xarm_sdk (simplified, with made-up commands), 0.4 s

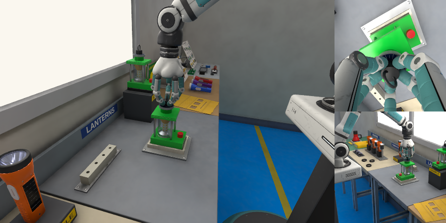R 585 -44 188, 0 0 -100, -6 100 0, 22, tips 0 -20 146, 19 -6 146, 12 15 146, -11 15 146, -18 -6 147. Camera 492 548 428, 13 -89 -43, -98 -17 5
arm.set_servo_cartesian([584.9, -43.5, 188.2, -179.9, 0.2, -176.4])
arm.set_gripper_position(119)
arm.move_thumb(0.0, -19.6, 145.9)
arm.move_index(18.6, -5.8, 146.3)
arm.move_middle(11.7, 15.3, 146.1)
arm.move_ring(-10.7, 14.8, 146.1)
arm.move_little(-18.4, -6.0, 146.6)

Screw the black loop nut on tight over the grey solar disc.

arm.set_servo_cartesian([584.6, -43.1, 189.3, -179.8, 0.1, -223.8])
arm.set_gripper_position(38)
arm.move_thumb(0.0, -10.1, 141.6)
arm.move_index(6.3, -1.6, 140.0)
arm.move_middle(3.9, 5.8, 140.0)
arm.move_ring(-3.2, 2.7, 139.2)
arm.move_little(-3.7, -1.3, 139.1)
